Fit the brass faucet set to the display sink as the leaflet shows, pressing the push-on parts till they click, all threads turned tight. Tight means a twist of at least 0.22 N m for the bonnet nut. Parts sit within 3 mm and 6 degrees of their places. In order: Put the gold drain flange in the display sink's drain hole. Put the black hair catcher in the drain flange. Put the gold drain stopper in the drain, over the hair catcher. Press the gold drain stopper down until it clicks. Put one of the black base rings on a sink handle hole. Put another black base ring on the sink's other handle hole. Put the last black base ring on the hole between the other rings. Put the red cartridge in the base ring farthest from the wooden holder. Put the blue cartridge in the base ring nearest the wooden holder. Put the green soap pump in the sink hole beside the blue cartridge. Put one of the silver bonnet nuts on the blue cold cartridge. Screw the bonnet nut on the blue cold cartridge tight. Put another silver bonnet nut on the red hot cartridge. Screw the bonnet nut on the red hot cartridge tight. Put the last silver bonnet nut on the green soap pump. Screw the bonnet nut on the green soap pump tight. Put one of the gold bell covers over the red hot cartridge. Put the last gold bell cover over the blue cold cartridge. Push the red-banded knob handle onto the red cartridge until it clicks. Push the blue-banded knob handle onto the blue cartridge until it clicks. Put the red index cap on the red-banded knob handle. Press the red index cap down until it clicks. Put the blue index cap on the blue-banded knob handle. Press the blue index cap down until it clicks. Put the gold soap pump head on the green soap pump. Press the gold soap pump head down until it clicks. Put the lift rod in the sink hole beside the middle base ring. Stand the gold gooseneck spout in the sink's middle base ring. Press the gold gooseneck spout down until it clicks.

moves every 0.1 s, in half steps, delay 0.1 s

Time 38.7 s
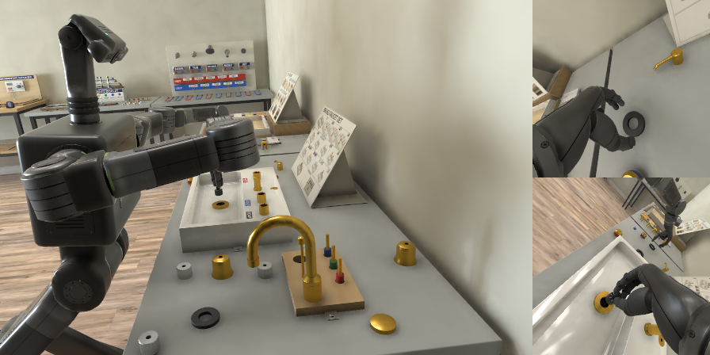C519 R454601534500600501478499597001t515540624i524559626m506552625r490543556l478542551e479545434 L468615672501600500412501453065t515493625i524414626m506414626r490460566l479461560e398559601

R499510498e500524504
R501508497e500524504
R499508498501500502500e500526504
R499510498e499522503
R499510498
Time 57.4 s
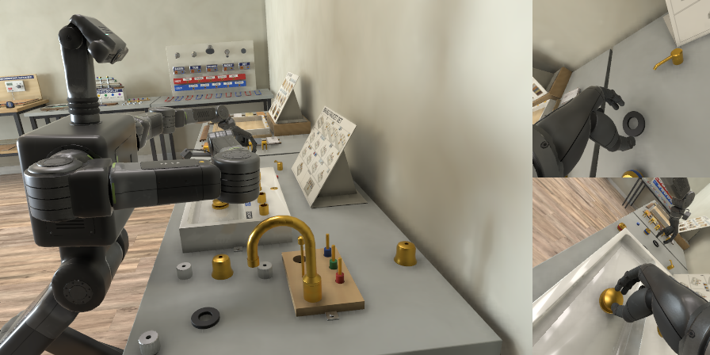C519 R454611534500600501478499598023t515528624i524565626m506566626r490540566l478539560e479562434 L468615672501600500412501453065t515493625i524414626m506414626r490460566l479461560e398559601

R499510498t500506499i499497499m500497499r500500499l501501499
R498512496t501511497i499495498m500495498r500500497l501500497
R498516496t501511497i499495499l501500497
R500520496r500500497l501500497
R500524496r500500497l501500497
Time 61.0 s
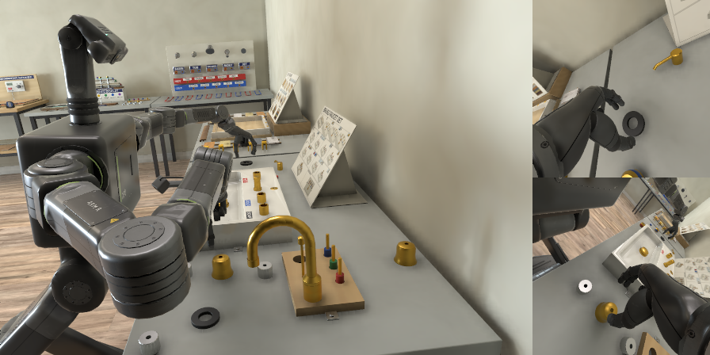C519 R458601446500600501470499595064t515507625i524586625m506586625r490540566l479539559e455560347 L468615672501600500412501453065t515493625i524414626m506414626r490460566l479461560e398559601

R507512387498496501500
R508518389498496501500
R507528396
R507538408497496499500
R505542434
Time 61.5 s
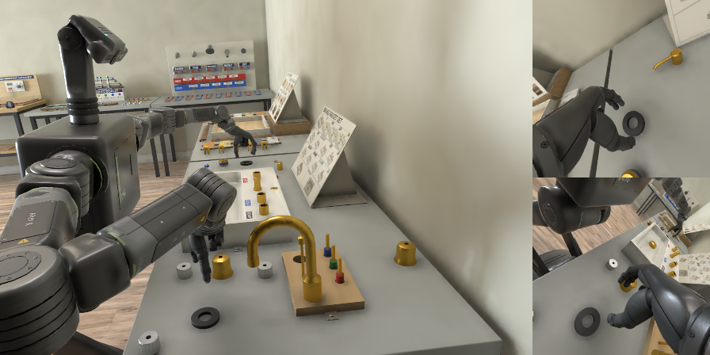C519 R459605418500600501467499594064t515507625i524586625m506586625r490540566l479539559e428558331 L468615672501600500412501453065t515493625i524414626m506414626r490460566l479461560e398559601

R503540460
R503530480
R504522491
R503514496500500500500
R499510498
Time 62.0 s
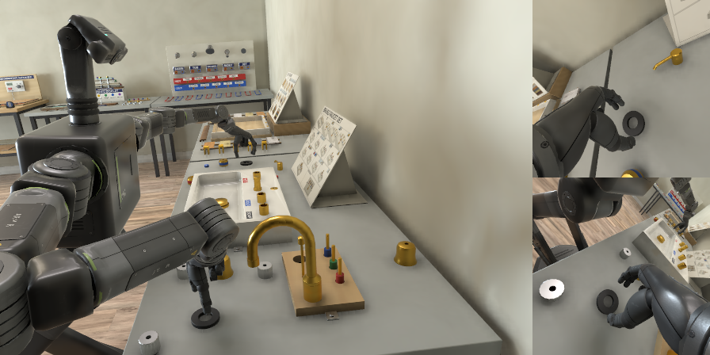C519 R460614408500600500466500594064t515507625i524586625m506586625r490540566l479539559e421558329 L468615672501600500412501453065t515493625i524414626m506414626r490460566l479461560e398559601

hold
hold
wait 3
R504500498
hold
hold
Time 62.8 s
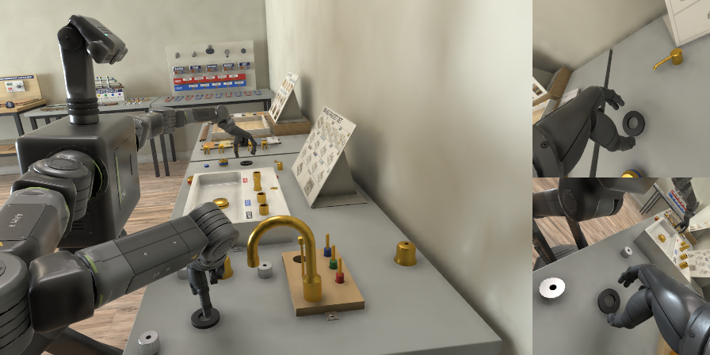C519 R460616408500600500466500594064t515507625i524586625m506586625r490540566l479539559e421558329 L468615672501600500412501453065t515493625i524414626m506414626r490460566l479461560e398559601

hold
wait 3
R499516498
R497532499
R498538501
R498536501
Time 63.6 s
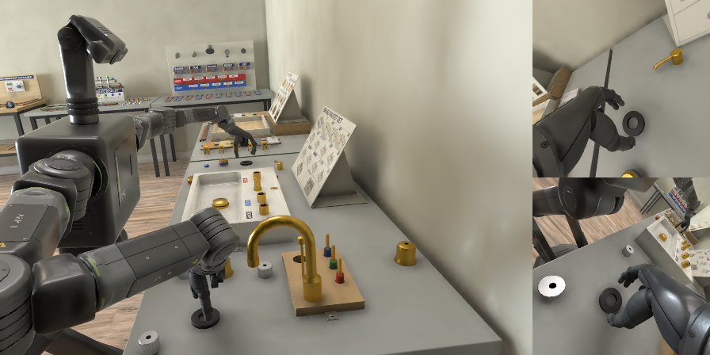C519 R460619408500600500466500594064t515507625i524586625m506586625r490540566l479539559e421559329 L468615672501600500412501453065t515493625i524414626m506414626r490460566l479461560e398559601

R499528498
R499518498
R501508497
hold
hold
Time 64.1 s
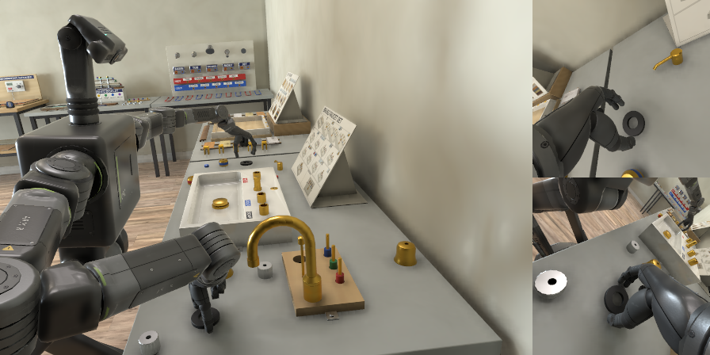C519 R459625408500600500465500594064t515507625i524586625m506586625r490540566l479539559e422560330 L468615672501600500412501453065t515493625i524414626m506414626r490460566l479461560e398559601

hold
Rt500502500i500497500m500498501
R501502497t500504500i500495500m500495501
hold
Rt500504500i500495500m500495500
Rt500504500i500495500m500495500
Ri500495500m500495500
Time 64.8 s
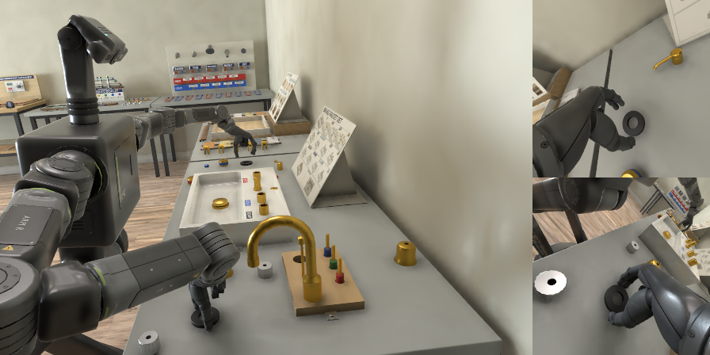C519 R459625408500600500465500594056t515510625i524581625m506583625r490540566l479539559e422560330 L468615672501600500412501453065t515493625i524414626m506414626r490460566l479461560e398559601

Rt500504500i500499500m500495500
Rt500499500i500501500m500495500
Rm500495500
Rt500503500i500498500m500499500
Rt501509500i499495500m500498500r500500498l500501498
Rt501512499m500497499r500500497l501500497
hold
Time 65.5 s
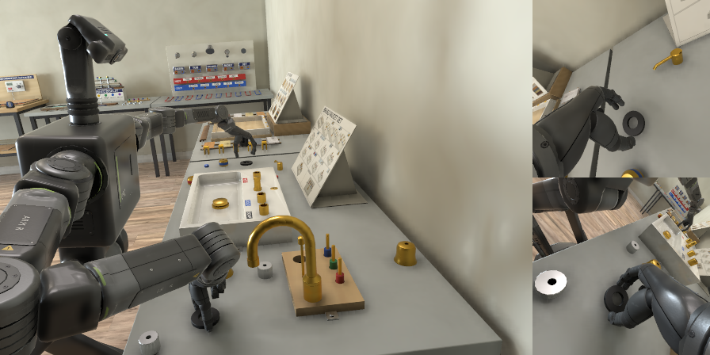C519 R459625408500600500465500594053t515511625i524578625m506579625r490540565l479539558e422560330 L468615672501600500412501453065t515493625i524414626m506414626r490460566l479461560e398559601

Ri500495499m500495499r500500497l501501497
R501500497t500510499i500494499r500500497l501501497
R502480499500502500500
R502454504500504500500r500500497l500500498
R507428521500510500500
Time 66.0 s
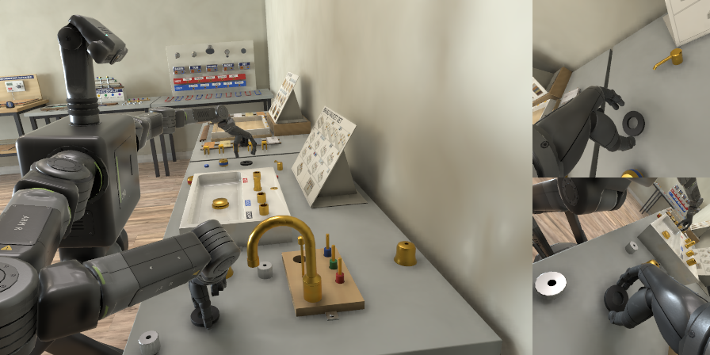C519 R460622408500600500466500594051t515512624i524578625m506579625r490540560l479540554e422560329 L468615672501600500412501453065t515493625i524414626m506414626r490460566l479461560e398559601

R512416543500514500500r500501497l500500498e530488509
R519422569500518500500
R526436589500518500500
R530456600501518502500r499501499l500501499
R530468605501518502500
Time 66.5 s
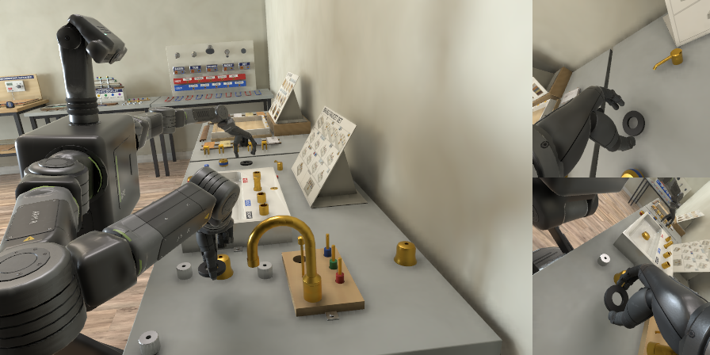C519 R464604425500600500479501598051t515512624i524578625m506579625r490541557l479540552e433558333 L468615672501600500412501453065t515493625i524414626m506414626r490460566l479461560e398559601

R530476609502518499500
R530480609502520499500r500501499l500501499e600496575
R531484611502520499500e596490584
R531484611502518499500e589488593
R529486607500518500500e579488598
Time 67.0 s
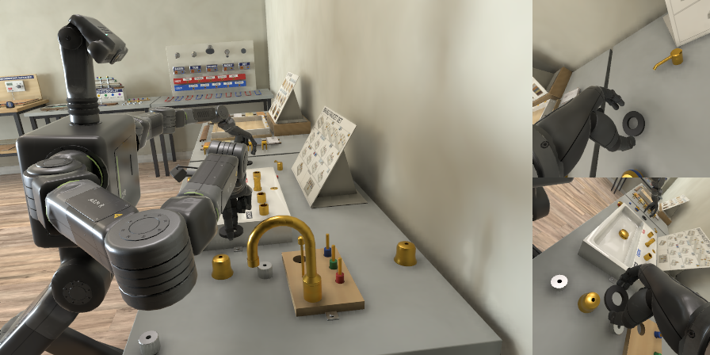C519 R472598454500600500496500600051t515512624i524578625m506579625r490542556l478541551e460558351 L468615672501600500412501453065t515493625i524414626m506414626r490460566l479461560e398559601

R530484609502520499500e569484601
R530484609502520499500
R530484609502518499500
R530486609502518499500
R532488608502518499500
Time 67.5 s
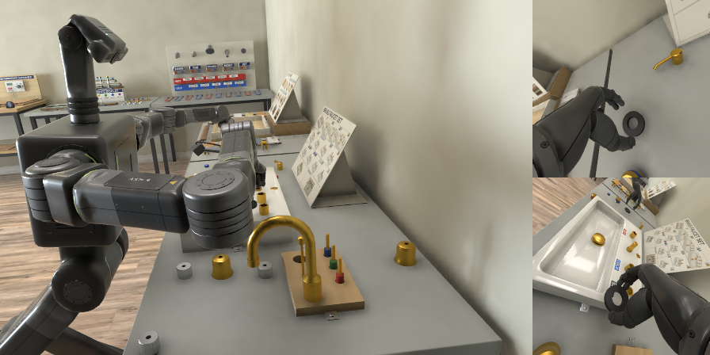C519 R480594483499600500512500599051t515512624i524578625m506579625r490542556l478542551e477554378 L468615672501600500412501453065t515493625i524414626m506414626r490460566l479461560e398559601

R531492606502518499500e525482612
R528496601499518498500
R523502581501516497500
R517510557502512499500
R510514531
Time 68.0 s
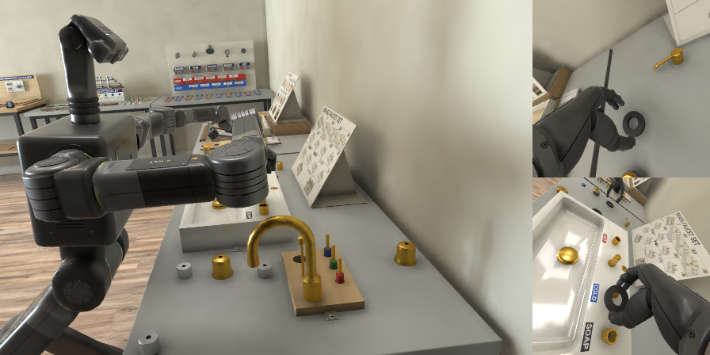C519 R487593509500600500526500596051t515512624i524578625m506579625r490542556l478542551e483551405 L468616672501600500412501453065t515493625i524414626m506414626r490460566l479461560e398559601

R506514515502504499500
R503510505
R501506502
R499502498
hold
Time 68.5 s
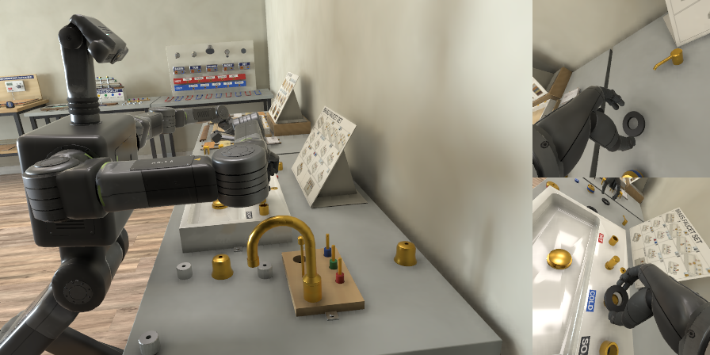C519 R488597512500600500529500596051t515512624i524578625m506579625r490542556l478542551e483553410 L468615672501600500412501453065t515493625i524414626m506414626r490460566l479461560e398559601

hold
hold
hold
hold
R496496497
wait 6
R498500496
R498504496
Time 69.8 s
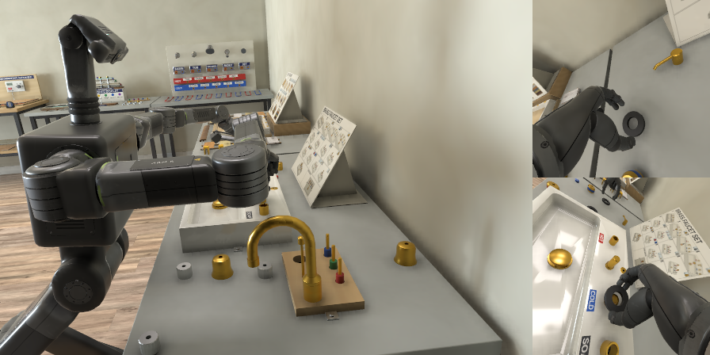C519 R488597512500600500529500596051t515512624i524578625m506579625r490542556l478542551e483553409 L468615672501600500412501453065t515493625i524414626m506414626r490460566l479461560e398559601

R497506499
R497508499
R499508498
R499506498
R499504498
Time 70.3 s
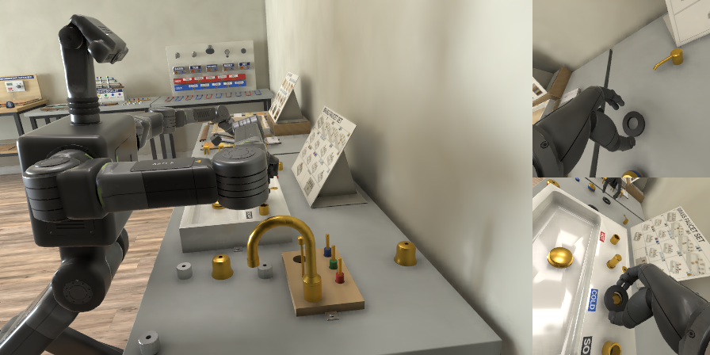C519 R488599512500600500529500596051t515512624i524578625m506579625r490542556l478542551e484554409 L468615672501600500412501453065t515493625i524414626m506414626r490460566l479461560e398559601

R499502498
R499504498
R498506496
R496510497
R497510499
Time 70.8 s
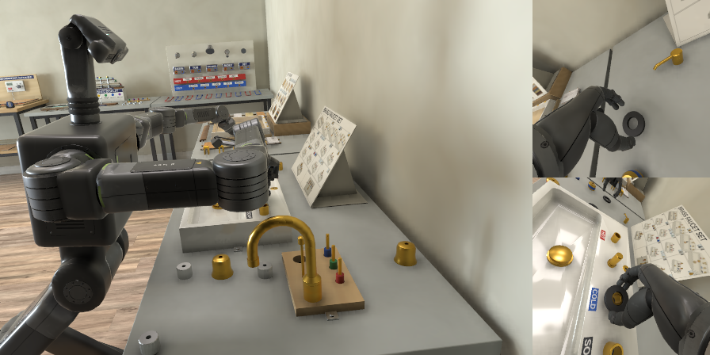C519 R488600512500600500529500596051t515512624i524578625m506579625r490542556l478542551e483555409 L468615672501600500412501453065t515493625i524414626m506414626r490460566l479461560e398559601

R497510499
R499508498
R498508496
R498510496
R498510496
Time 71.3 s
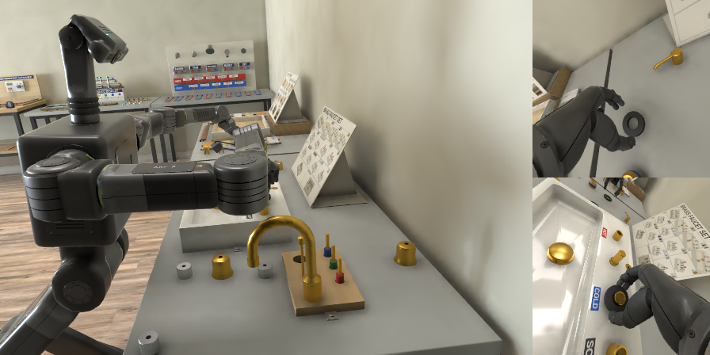C519 R488603512500600500529500596051t515512624i524578625m506579625r490542556l478542551e483557409 L468615672501600500412501453065t515493625i524414626m506414626r490460566l479461560e398559601

R499510498
R499506498e500496504
hold
hold
Rt501508500i499496500m500496500r500501500 L501512497
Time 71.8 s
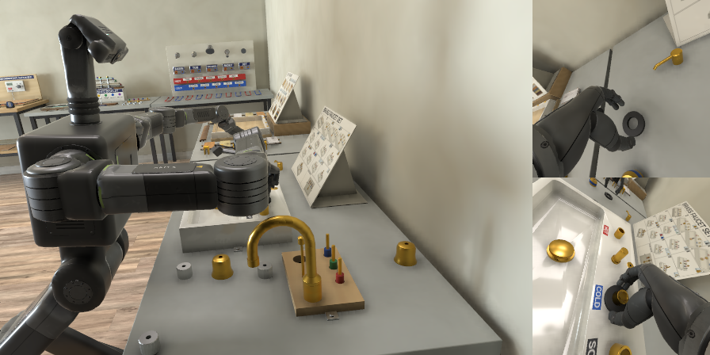C519 R488606512500600500529500596051t515512624i524578625m506578625r490542556l478542551e483557409 L468615672501600500412501453065t515493625i524414626m506414626r490460566l479461560e398559601

Rt500503500i500499500m500499500r500501500 L503530496501500502500
Rt500499500i500501500m500501500r500499500 L503538496
Rt500499500i500501500m500502500r500499500 L502532499
Rt500498500i500502500m500502500 L499522498
R498496496t500498500i500503500m500503500 L498514496
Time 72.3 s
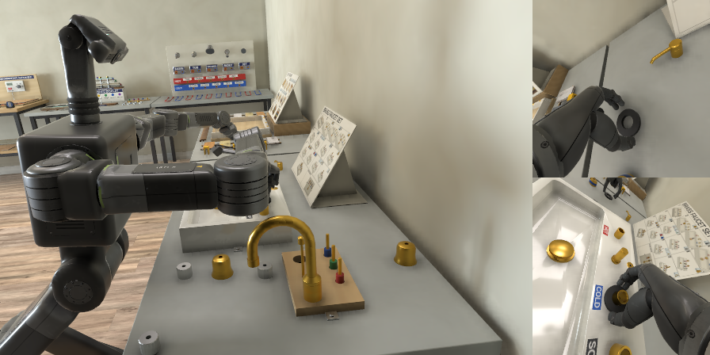C519 R488606512500600500529500596054t515510624i524579625m506580625r490542556l478542550e483557409 L469623672500600500412500453065t515493625i524414626m506414626r490460566l479461560e401561601

R498478496t500495500i500506500m500506500r500500501l500499501 L498506496500500500500
R498456496t500496500m500506500r500498503l500499503
R496436493t500499500m500503500r500499506l501498506 L498502496t500499500
R492428481m500501500
R484428454r500500503 Lm500499500
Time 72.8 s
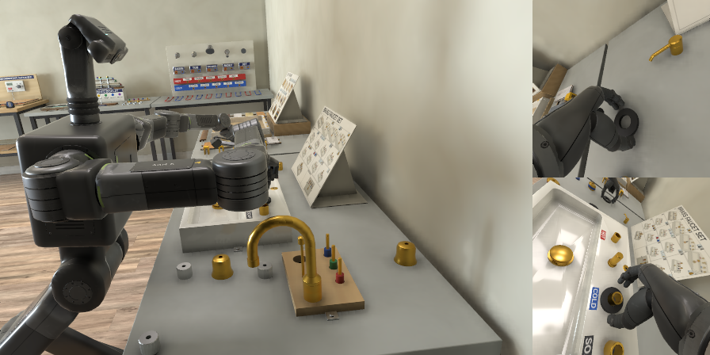C519 R488598512500600500529500596064t515506624i524585625m506586625r490540559l478540553e484554409 L469624672501600500412501453064t515493625i524414626m506414625r490460566l479461560e402562601

R475440425t500503500i500497500m500497500r500500505l500500504
R470456403498502501500t500508500i500492500m500492500e489472413 Lt500499500
R468472395t500511500i500495500m500490500r500500503e482480405
R466482391t500504500i500495500m500495500e476490402
R467488393t500503500i500495500m500496500e470500398 Le506496499
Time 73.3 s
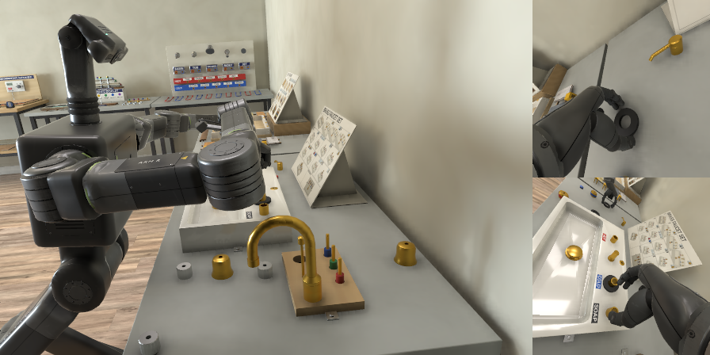C519 R482585493500600500530500595051t515514625i524580625m506579625r490541566l479539559e481546391 L469624672501600500412501453064t515493624i523413626m506414625r490460566l479461560e402562601

R467492393i500499500m500499500e462502400 Li500501499
R467494393t501506499i499498499m500497499r500500498l500500499 Lm501500500
R466494391t500499500i499500500m501500500r500499500l501500500 Lt501499500
R465494389t500503500i500496500m500498500r500500499
R466494391t500499500i500499500m500500501r500500501l500500501 Li500499501m500500501
